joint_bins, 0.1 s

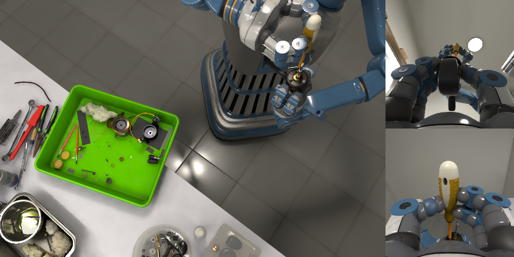R joints -41 -21 -48 129 84 46 -28, 416 -174 467, 67 73 11, 74 -65 -17, 11, tips 0 -17 107, 16 17 109, -15 15 108. L joints 15 101 60 90 76 88 -35, 434 -143 315, 5 -20 98, -67 72 18, 23, tips 0 23 115, 15 -22 117, -15 -22 117. Torso joints 85. Camera 687 -402 901, -31 4 -95, 14 99 0

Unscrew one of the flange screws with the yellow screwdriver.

130 123 133 133 139 120 118 1 128 128 128 128 128 128 128 128 128 131 131 131 131 125 126 86 16 128 128 128 128 128 128 128 128 128 128
